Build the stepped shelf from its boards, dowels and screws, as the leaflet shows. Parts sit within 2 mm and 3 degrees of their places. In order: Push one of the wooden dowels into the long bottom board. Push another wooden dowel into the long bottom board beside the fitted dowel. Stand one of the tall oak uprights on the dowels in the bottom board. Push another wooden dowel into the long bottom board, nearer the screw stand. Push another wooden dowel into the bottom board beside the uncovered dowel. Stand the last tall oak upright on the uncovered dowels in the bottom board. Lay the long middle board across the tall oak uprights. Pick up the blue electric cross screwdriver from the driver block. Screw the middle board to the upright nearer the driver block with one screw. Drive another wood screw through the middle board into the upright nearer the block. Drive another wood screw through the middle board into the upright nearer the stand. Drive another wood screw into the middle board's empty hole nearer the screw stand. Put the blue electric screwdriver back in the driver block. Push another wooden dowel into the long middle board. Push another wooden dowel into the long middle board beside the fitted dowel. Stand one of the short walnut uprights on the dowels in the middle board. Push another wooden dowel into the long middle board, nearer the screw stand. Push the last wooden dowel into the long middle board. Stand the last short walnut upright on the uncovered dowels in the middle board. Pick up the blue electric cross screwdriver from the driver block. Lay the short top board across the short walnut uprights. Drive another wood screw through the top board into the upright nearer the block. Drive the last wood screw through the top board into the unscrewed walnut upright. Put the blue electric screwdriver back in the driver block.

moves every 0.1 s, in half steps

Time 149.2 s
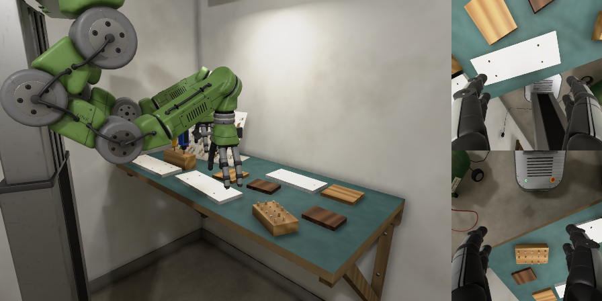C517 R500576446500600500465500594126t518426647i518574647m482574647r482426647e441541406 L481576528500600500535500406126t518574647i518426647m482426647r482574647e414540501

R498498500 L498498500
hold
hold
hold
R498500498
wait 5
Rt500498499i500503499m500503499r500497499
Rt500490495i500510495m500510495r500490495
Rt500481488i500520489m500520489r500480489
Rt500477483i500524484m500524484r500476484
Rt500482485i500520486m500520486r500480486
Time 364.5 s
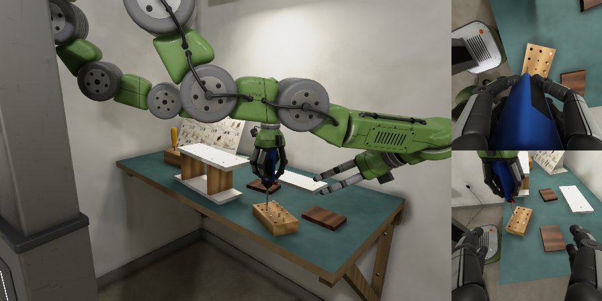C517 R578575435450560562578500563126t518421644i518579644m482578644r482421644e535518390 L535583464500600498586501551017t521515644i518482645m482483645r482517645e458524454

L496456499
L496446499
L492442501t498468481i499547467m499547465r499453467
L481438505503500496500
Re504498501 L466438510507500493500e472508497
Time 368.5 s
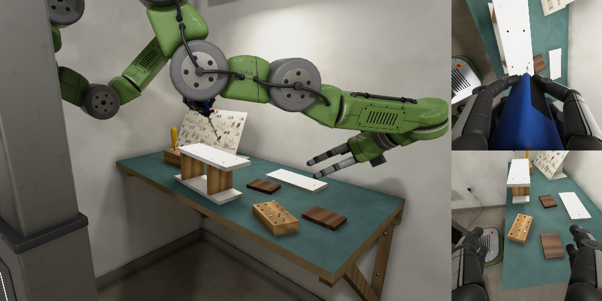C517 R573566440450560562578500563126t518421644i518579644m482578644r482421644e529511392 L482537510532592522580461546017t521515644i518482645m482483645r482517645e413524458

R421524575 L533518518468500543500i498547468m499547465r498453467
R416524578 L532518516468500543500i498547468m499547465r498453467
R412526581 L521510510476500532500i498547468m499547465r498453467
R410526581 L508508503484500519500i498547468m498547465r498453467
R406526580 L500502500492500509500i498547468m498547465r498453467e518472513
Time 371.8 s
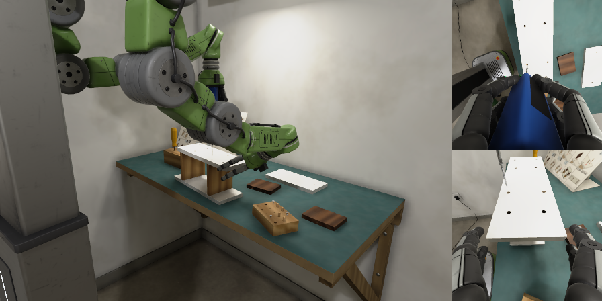C517 R513592499449560561577500564126t518424645i518577645m482577645r482422645e494531406 L489542514500600498586501551017t521515644i518482645m482483645r482517645e430504471

Rt500513502i500488502m500487502r500512502 Li498547468m498547465r498453467
Ri500490501m500488501r500511501 Li498547468m498547465r498453467
Rt500503500i500489500m500490500r500511500 Li498547468m498547465r498453467
Rt500489498i500500499m500496500r500505500 Li498547468m498548465r498453467
Rt500493500i500498501m500499500r500501501 Li498547468m498548465r498453467
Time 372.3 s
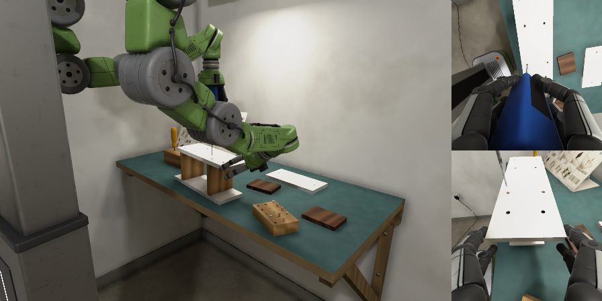C517 R513592499449560561577500564122t518428646i518566646m482562647r482438646e494531406 L489542514500600498586501551017t521515644i518482645m482483645r482517645e430504471

Rt500518504i500472503m500475502r500526502 Li498547468m498547465r498453467
Rt500542504i500445497m500448495r500552496 Li498547468m498547465r498453467
Rt500551499i500431487m500435485r500565485 Li498547468m498548465r498453467
Rt500547499m500455486r500545486 Li498547468m498548465r498453467
Rt500537501i500442494m500491499r500509499 Li498547468m498548465r498453467
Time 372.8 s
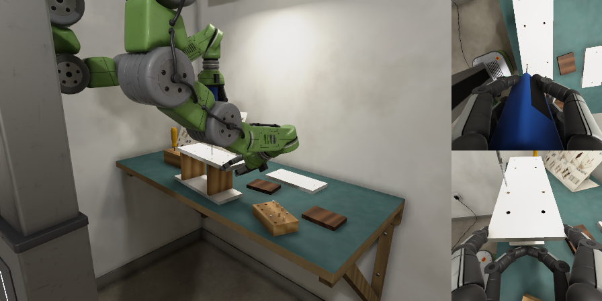C517 R513592499449560562577500563113t518434647i518563647m482505640r482494640e494531406 L489542514500600498586501551017t521515644i518482645m482483645r482517645e430504471

Rt500528502i500453498m500517508r500483508 Li498547468m498548465r498453467
Rt500520503i500465501m500527509r500474509 Li498547468m498548465r498453467
Rt499513503i500477502m500533506r500468506 Li498547468m498548465r498453467
Rt499508502i500485502m500530502r500471502 Li498547468m498548465r498453467
Rt499505502i500489502m500522500r500477500 Li498547468m498548465r498453467
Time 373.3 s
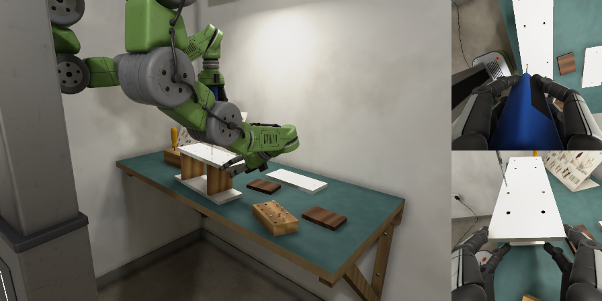C517 R513592499449560561577501564117t518432646i518564647m482542649r482458650e495531406 L489542514500600498586501551017t521515644i518482645m482483645r482517645e430504471

Rt500504502i500491502m500516499r500483499 Li498547468m498548465r498453467
Rt500503502i500493502m500511499r500488499 Li498547468m498548465r498453467
Rt500503501i500495501m500508498r500492498 Li498547468m498548465r498453467
Rt500503501m500506499r500494499 Li498547468m498548465r498453467
Rt500507502i500487502m500497500r500504500 Li498547468m498548465r498453467
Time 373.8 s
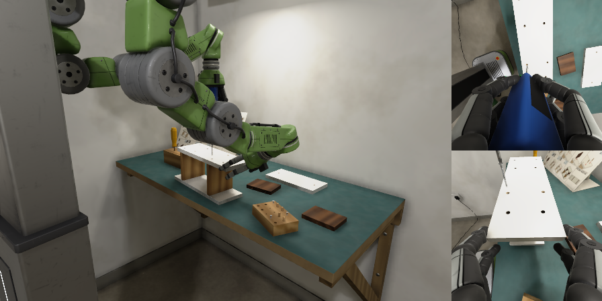C517 R514592499449560561577500564118t519431647i518565647m482557648r482442648e495531406 L489542514500600498586501551017t521515644i518482645m482483645r482517645e430504471

Rt500516503i500474502m500482501r500519501 Li498547468m498548465r498453467
Rt500529503i500456500m500463498r500537498 Li498547468m498548465r498453467
Rt500539502i500442494m500454492r500546492 L496498497i498547468m498548465r498453467e500492500
Rt500531503i500451498m500474496r500526496 L496500497i498547468m498548465r498453467e498492500
Rt500521503i500463501m500502501r500498501 L498504498i498547467m498548464r498453467e500496500
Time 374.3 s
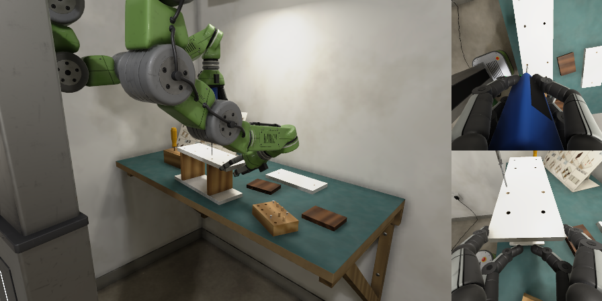C517 R513592499449560562577500564115t519433647i518564647m482514644r482486644e495531406 L488542514500600498586501551017t521515644i518482645m482483645r482517645e430503471

Rt499513503i500474503m500525506r500474506e500504500 L498508498i498547467m498548464r498453467
Rt499510502i500481502m500530504r500470504 L498510498i498547468m498548465r498453467e500502498
Rt499507502i501486502m500525501r500475501 L496510497i498547468m498548465r498453467e498500498
Rt499505501i501489502m500518499r500482499 L496508497i498547468m498548464r498453467e500500498
Rt500503501i501492502m500513499r500487499 L496508497i498547468m498548464r498453467
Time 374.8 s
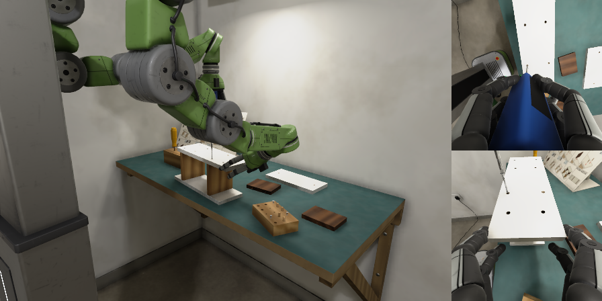C517 R513592499449560561577501564118t518431646i518565647m482549649r482451649e495531407 L488545513500600498586501551017t521515644i518482645m482483645r482517645e429504470

Rt500503501i501493501m500510499r500490499 L498504498i498547468m498548464r498453467
Rt500502501i501495501m500507499r500493499 Li498547468m498548464r498453467
Ri501496501m500505499r500495499 Li498547468m498548464r498453467
Rt500506502i501488502m500497500r500503500 L498496500i498547468m498548464r498453467
Rt500514503i501477503m500484501r500516501 Li498547468m498548464r498453467
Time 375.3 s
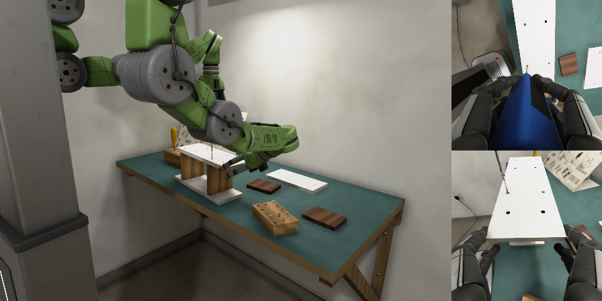C517 R514592499449560561577500564117t519432647i518565647m482556648r482444648e495531406 L488546513500600498586501551017t521515644i518482645m482483645r482517645e429505470

Rt500526504i501459501m500467499r500533499 Li498547468m498548464r498453467
Rt500536502i501444495m500456493r500544493 L498498498i498547468m498548464r498453467
Rt500530503i501452498m500472496r500528496 Li498547468m498548464r498453467
Rt499521503i501464501m500500501r500500501 L498502498i498547468m498548464r498453467
Rt499513502i501474502m500522505r500478505 L498506498502500502500i498547468m498548464r498453467
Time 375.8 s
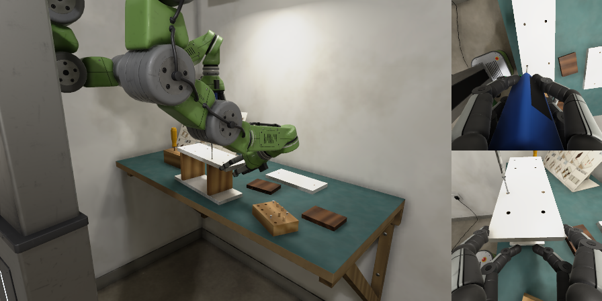C517 R513592499449560561577501563115t519433647i518564647m482521646r482479647e495531406 L488547513500600498586501551017t521515644i518482645m482483645r482517645e429505470

Rt499509502i501481503m500528504r500472504 L498508498i498547468m498548464r498453467
Rt499507502i501486502m500524501r500476501 L498510498i498547468m498548464r498453467
Rt499505502i501489502m500517499r500483499 L496510497i498547468m498548464r498453467
Rt500504502i501492502m500513499r500487499 L496510497i498547468m498548464r498453467
R498500500t500503501i501494501m500510499r500490499 L496510499i498547468m498548464r498453467
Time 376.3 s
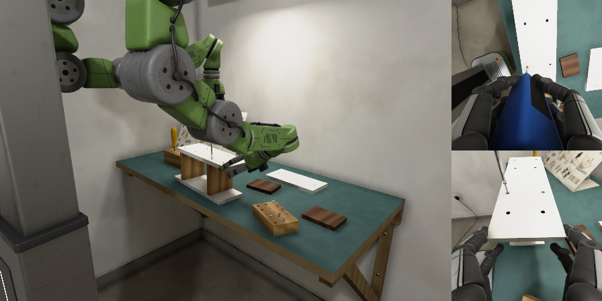C517 R513592499449560561577501563118t518431647i518565647m482552648r482448649e495531407 L489550513500600498586501551017t521515644i518482645m482483645r482517645e429507470

Rt500503501i501495501m500508499r500492499 L496510499i498547468m498548464r498453467
Ri501494501m500504499r500496499 L496512497i498547468m498548464r498453467
Rt500507502i501485503m500494501r500506501 L496514499i498547468m498548464r498453467
Rt500516503i501471503m500480501r500521501 L496514499i498547468m498548464r498453467
Rt500528503i501454499m500463497r500538497 L496516499i498547468m498548464r498453467
